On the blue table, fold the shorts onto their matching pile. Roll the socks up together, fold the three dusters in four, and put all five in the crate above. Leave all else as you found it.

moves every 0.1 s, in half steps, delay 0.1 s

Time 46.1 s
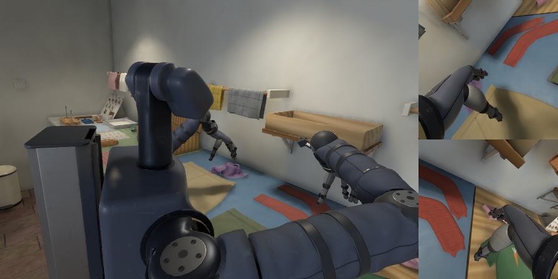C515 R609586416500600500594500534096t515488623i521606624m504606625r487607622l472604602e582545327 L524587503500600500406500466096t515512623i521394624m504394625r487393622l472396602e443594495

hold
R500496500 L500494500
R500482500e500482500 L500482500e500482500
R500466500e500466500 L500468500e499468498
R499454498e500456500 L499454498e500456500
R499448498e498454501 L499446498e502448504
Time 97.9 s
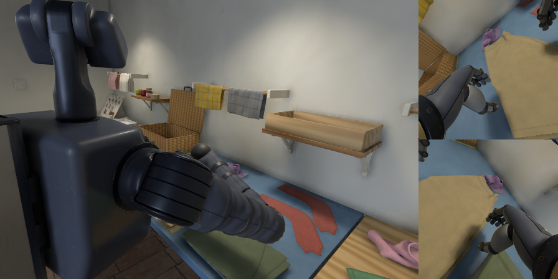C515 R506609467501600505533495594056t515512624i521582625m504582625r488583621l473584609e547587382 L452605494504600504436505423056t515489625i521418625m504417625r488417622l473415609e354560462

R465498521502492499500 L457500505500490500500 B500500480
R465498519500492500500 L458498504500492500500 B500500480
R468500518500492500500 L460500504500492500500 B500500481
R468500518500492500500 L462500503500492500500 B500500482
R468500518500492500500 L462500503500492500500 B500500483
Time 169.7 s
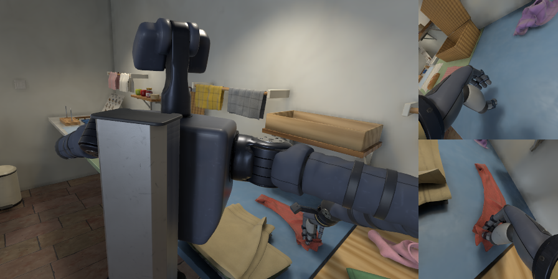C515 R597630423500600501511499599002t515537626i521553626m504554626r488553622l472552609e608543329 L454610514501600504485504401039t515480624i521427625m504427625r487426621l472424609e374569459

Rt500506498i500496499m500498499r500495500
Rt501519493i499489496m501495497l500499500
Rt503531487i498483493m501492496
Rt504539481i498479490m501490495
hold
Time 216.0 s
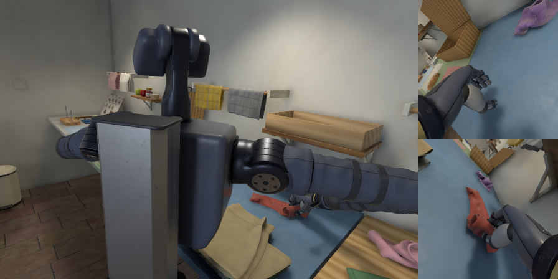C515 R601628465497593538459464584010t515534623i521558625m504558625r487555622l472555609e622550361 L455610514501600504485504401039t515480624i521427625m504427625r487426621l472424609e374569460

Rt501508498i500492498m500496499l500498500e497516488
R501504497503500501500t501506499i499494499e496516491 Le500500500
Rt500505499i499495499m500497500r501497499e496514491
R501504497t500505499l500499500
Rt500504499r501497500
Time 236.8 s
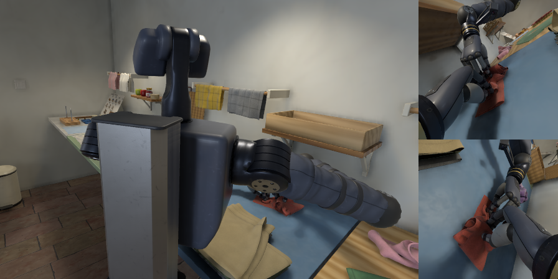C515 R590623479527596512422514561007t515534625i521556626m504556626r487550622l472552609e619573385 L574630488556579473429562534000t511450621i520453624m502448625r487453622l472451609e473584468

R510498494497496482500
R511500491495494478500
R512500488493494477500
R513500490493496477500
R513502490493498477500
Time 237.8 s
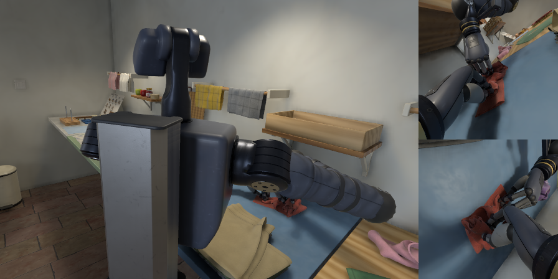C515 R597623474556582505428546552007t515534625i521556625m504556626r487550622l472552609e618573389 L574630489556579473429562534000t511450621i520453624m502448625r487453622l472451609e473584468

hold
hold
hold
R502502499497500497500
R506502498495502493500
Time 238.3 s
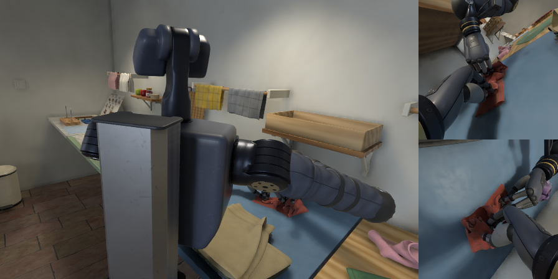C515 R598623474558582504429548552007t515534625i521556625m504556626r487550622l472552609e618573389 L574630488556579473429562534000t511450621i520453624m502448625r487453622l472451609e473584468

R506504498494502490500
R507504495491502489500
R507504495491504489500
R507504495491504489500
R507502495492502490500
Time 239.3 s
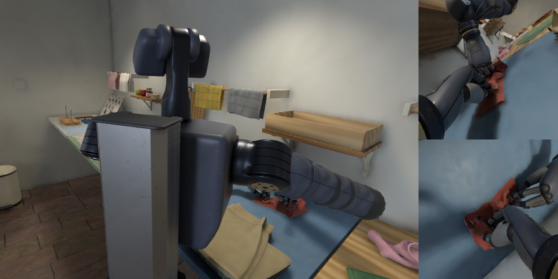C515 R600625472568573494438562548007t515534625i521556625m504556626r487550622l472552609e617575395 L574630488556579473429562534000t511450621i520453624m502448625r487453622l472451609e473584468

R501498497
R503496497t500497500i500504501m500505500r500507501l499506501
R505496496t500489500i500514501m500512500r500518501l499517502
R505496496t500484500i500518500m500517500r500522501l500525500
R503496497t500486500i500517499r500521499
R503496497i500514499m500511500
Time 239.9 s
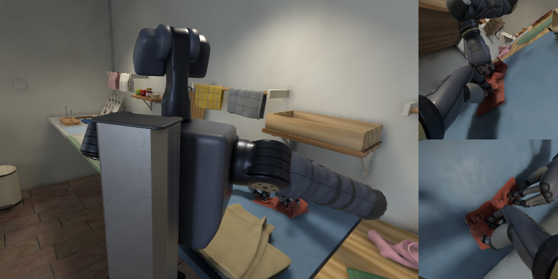C515 R602624471568573494438562548033t515522625i521570626m504570626r487569623l471572610e617574394 L574630488556579473429562534000t511450621i520453624m502448625r487453622l472451609e473584468

R504496498i500508499l501505499
R504496498i500502500
R505496496i500498500
R505496496
R503496497
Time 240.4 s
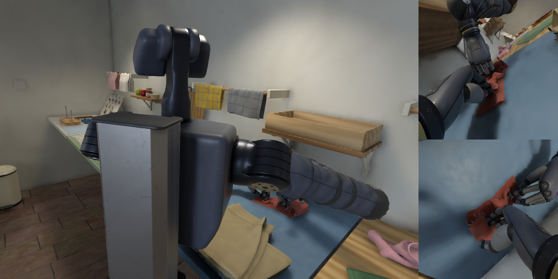C515 R603623470568573494438562548046t515517625i521578625m504578626r487578622l472580609e618573393 L574630488556579473429562534000t511450621i520453624m502448625r487453622l472451609e473584468

R503496497
R504496498
R504496498
hold
R499498498
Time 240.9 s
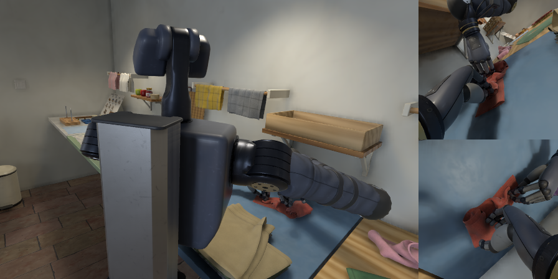C515 R604622470568573494438562548046t515517625i521577625m504578626r487578622l472580609e618573392 L574630488556579473429562534000t511450621i520453624m502448625r487453622l472451609e473584468

hold
hold
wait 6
R498496501503498501500t500493500i500506500m500506500r500506500l500507500 L498490501503498501500t507478488i499513494m503509496r500499500l500499500
R496492500508498503500t500490500i500510500m500510500r500510500l500510500 L494480502503496503500t506494496i500500498m502500498r500492501l497491501
R493490499511496506500l500508500 L487470505502492506500t504518503i501482502m501486501r500482501l499479501e447494533
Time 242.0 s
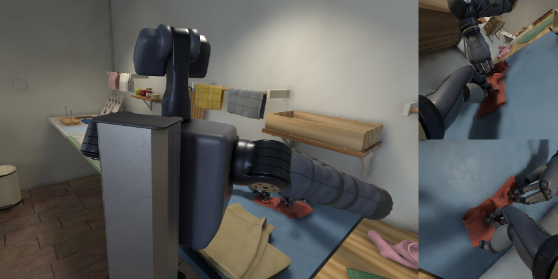C515 R603621470567574497437560549056t514512625i521582625m504583626r487583622l472586609e619572390 L574628489555580475428561534000t512450621i522453624m503447626r487451622l472449609e469585470

R493488499515496509500 L480462509504488509500t503529503i501473502m501480500r499475500l500477500
R494488496519498514500l500501500 L466462512503482512500i500480502m500482501r500481500l502485500
R498488494519500520500 L454464515503474512500t501519501i499487500m501489499r501489499l501492499
R501490493520502522500 L445466519503472512500r501495500l501495499
R502492490519502520500 L439470519503474512500
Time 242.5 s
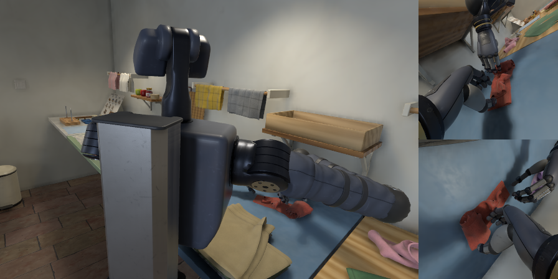C515 R602618469556582511429541557066t514507625i521587625m504587626r487588622l472590609e621566379 L564618493550586488417551520038t515480624i521427626m504426625r488426622l472426610e446578482

R502494490519502520500 L435476521503476512500t500501500r500499500e423428534
R505496491519502520500 L433480522501476513500
R507496491517500519500 L431482522501476513500
R505498491515500520500 L433484522500478515500
R506498493515502524500 L433484522498476516500
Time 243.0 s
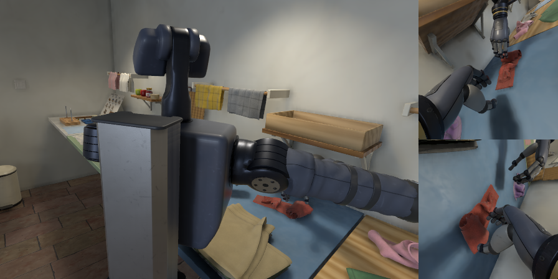C515 R602617467540588524424517563066t514507625i521587625m504587626r487588622l472590609e623556367 L545613500540592500408540501040t515481624i521426626m504426625r488425622l472423609e429554489

R508498492512502528500 L435486521498474516500
R508498494509502527500 L433488522496474517500
R508500494509502527500 L432488520496474517500
R507502495511502526500 L435490521496474517500e525394472
R507500495510502524500 L439492521498476516500e521418472
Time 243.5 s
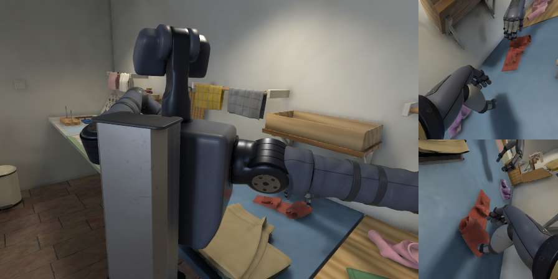C515 R603617466517593533424491565066t514507625i521587625m504587626r487588622l472590609e622549362 L526610506526596505407527476040t515481624i521426626m504426625r488425622l472423609e432518485

R504500498507502521500 L449494517499480513500e514440477
R502500499505502517500 L460494514498484512500e500464485
R502500499505500513500 L473498507498490510500e491486493
R502500499504500509500 L481498506498494505500e490494496
R502500499 Le497496497
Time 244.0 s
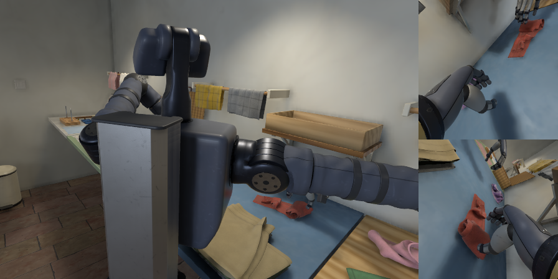C515 R604617466504592538428476565066t514507625i521587625m504587626r487588622l472590609e622548361 L515608509517598507409518463040t515481624i521426626m504426625r488425622l472423609e431509481

hold
hold
L500500500
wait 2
R498500501 L499500498
R496500500
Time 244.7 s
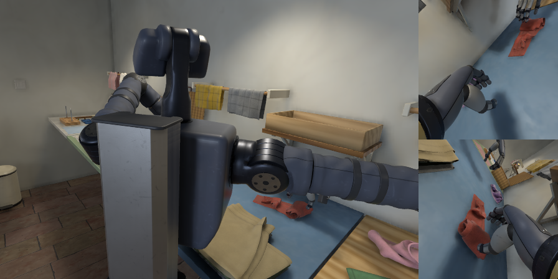C515 R604617466503592538428476565066t514507625i521587625m504587626r487588622l472590609e622548361 L515608509516598506409518463040t515481624i521426626m504426625r488425622l472423609e431509481

hold
hold
hold
R495500504499500498500
R490500508498500496500
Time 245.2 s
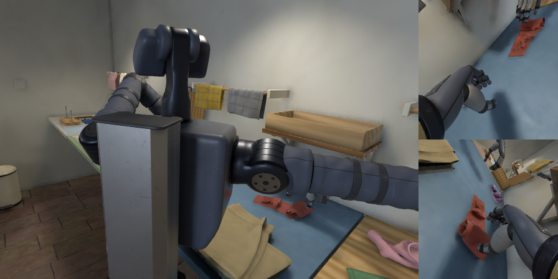C515 R603617466504593538428477565066t514507625i521587625m504587626r487588622l472590609e622548361 L515608509516598506409518463040t515481624i521426626m504426625r488425622l472423609e431509481

R482500514498498494500
R477502516495498493500 L498500501
R475502519495498493500
R475502519496498491500
R474502520495498489500
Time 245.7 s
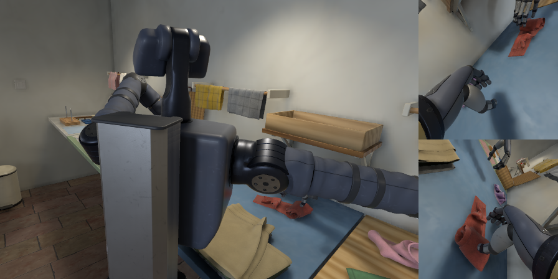C515 R597618471509593534425484564066t514507625i521587625m504587626r487588622l472590609e623555365 L515609509516598506409518463040t515481624i521426626m504426625r488425622l472423609e431509481

R474502520494498492500
R474504520494498492500
R474506520494498490500
R474506520493498488500
R474508520492496486500
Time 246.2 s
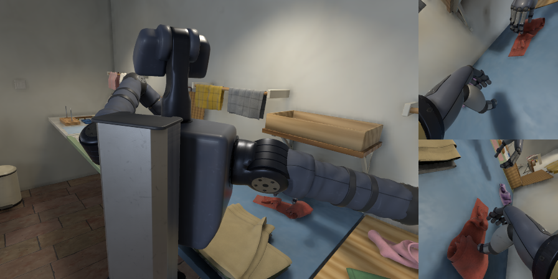C515 R591619476518594529423495563066t514507625i521587625m504587626r487588622l472590609e622563373 L515609509516598506409518463040t515481624i521426626m504426625r488425622l472423609e431509481

R475512519490496482500
R477514518488498481500
R482518514483498485500
R488524512478500490500
R486522512479502491500
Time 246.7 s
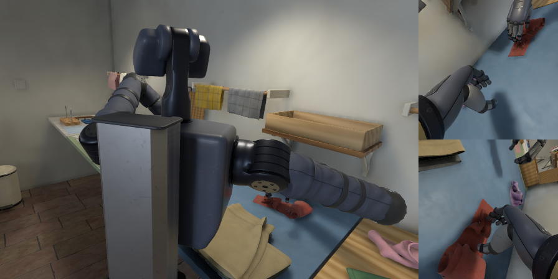C515 R586623480530594518422513561066t514507625i521587625m504587626r487588622l472590609e620570383 L515609509516598506409518463040t515481624i521426626m504426625r488425622l472423609e431509481

R482514514484502494500
R478506516490500498500
R474502515e491506530
R471500514
R473498513
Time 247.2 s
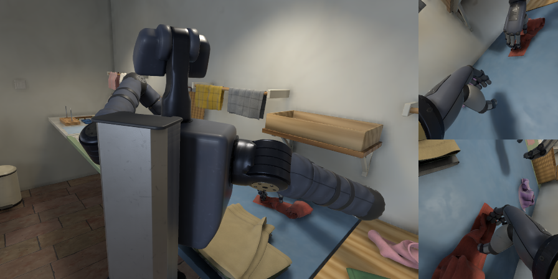C515 R580626484533594508423522560066t514507625i521587625m504587626r487588622l472590609e616576396 L515608509516598506409518463040t515481624i521426626m504426625r488425622l472423609e431509481

R477494512504500500500
R480488509509500501500
R486482504511498500500
R496482500511498500500
R499488498
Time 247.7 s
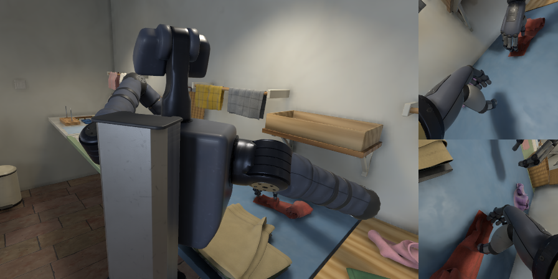C515 R575623486533593515423518561066t514507625i521587625m504587626r487588622l472590609e616576396 L515609509517598506409518463040t515481624i521426626m504426625r488425622l472423609e431509481

hold
hold
hold
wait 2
R503500501
hold
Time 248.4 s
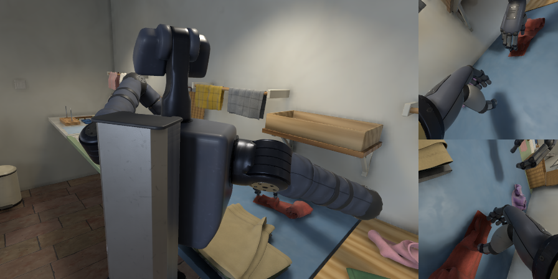C515 R575622486533593515422518561066t514507625i521587625m504587626r487588622l472590609e616576396 L515609509517598506409518463040t515481624i521426626m504426625r488425622l472423609e431509481

hold
hold
R503498497501500502500t501497500i500503500m500503500r501503500l500502499
R508496492503500503500
R513494490504502505500
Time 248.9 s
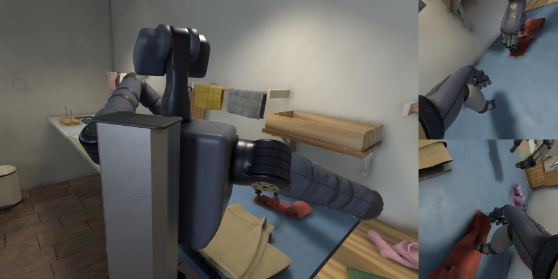C515 R576622485532593517422516561070t515505625i521589625m504590626r488590622l473589609e617575394 L515609509517598506409518463040t515481624i521426626m504426625r488425622l472423609e431509481

R518492486507502506500r500501500l500503499
R523490484508502508500t500499500
R528488479508502508500
R529486477510502509500
R531488476511502511500
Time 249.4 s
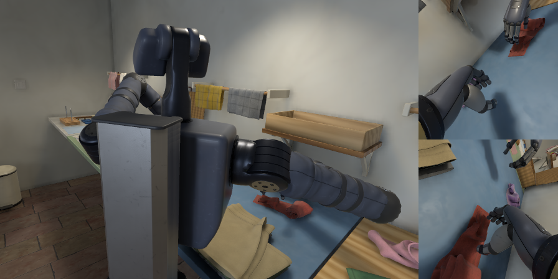C515 R583619481526594523423506563072t515503625i521590625m504590626r488591622l473592608e620570383 L515609509517598506409518463040t515481624i521426626m504426625r488425622l472423609e431509481

R531490476511504511500
R531490476511504511500
R531492476512502512500
R531494476512502512500
R533498475512504512500
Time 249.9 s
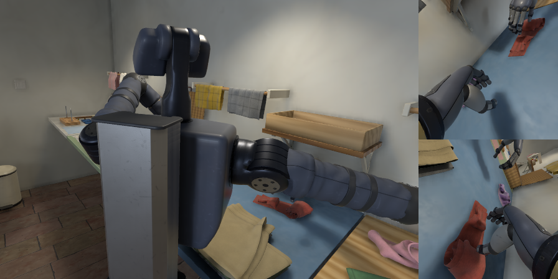C515 R591617474516593533425490565072t515503625i521590625m504590626r488591622l473592608e622559369 L515609509517598506409518463040t515481624i521426626m504426625r488425622l472423609e431509481

R533502475512504514500
R533508475510502520500
R533512475506500524500
R530516479504500524500
R526522480506502524500
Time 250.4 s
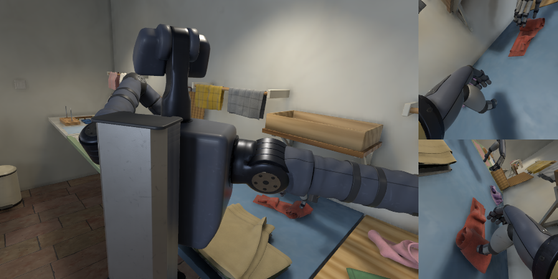C515 R599619468499592540430471565072t515503625i521590625m504590626r488591622l473592608e622551362 L515609509517598506409518463040t515481624i521426626m504426625r488425622l472423609e431509481

R523522484507502521500
R520520485504500520500
R513518490503498518500e497524499
R511516491504500514500e495532493
R510514492502502510500e494530492
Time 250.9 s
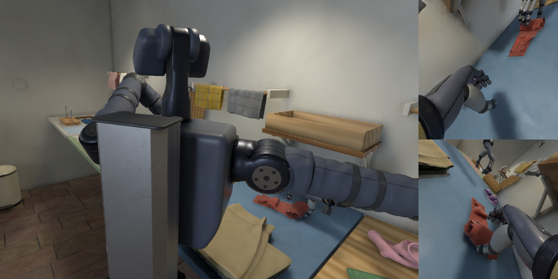C515 R604624465484588544437457564072t515503625i521590625m504590626r488591622l473592608e622556361 L515609509517598506409518463040t515481624i521426626m504426625r488425622l472423609e431509481

R506508493502500506500e496520495
R503502497501500502500e498508494
Re499502498
hold
hold
